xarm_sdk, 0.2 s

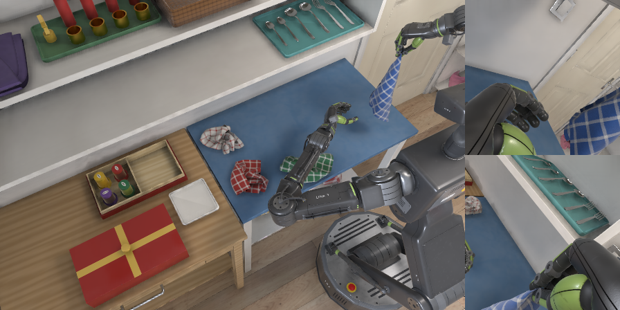R 401 -97 1252, 10 14 -99, 83 54 16, 0, tips 14 44 125, 22 52 126, 3 48 126, -12 47 122, -28 49 109. L 386 64 1032, -14 -96 -25, -99 14 0, 45, tips 15 -16 124, 21 -77 125, 4 -77 125, -12 -77 121, -28 -80 109. Base. Camera -269 856 2206, 50 -21 -84, -45 -89 -4
right.set_servo_cartesian([400.7, -97.0, 1252.4, 170.9, -3.7, 123.8])
right.set_gripper_position(0)
right.move_thumb(14.0, 43.5, 124.6)
right.move_index(22.3, 52.2, 126.3)
right.move_middle(3.2, 48.1, 126.0)
right.move_ring(-12.5, 47.2, 121.9)
right.move_little(-27.9, 49.5, 109.1)
left.set_servo_cartesian([385.9, 63.8, 1032.4, 179.7, -75.5, -98.0])
left.set_gripper_position(402)
left.move_thumb(15.2, -16.5, 124.4)
left.move_index(21.0, -76.9, 125.3)
left.move_middle(3.8, -76.7, 125.4)
left.move_ring(-12.5, -77.1, 121.4)
left.move_little(-27.9, -79.6, 109.0)
base.move(0.0, 0.0, 0.0)

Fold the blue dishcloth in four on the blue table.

right.set_servo_cartesian([400.7, -96.5, 1253.0, 171.5, -2.7, 131.8])
right.move_thumb(16.4, 59.0, 118.8)
right.move_index(20.4, 41.9, 122.4)
right.move_middle(4.6, 42.6, 123.6)
right.move_ring(-12.5, 47.9, 121.8)
right.move_little(-27.8, 50.2, 109.1)
left.set_gripper_position(401)
left.move_thumb(15.2, -16.6, 124.5)
left.move_index(21.0, -77.0, 125.2)
left.move_middle(3.8, -76.9, 125.5)
left.move_ring(-12.4, -78.1, 121.9)
left.move_little(-27.8, -79.7, 109.0)
base.move(0.1, -0.2, 0.0)
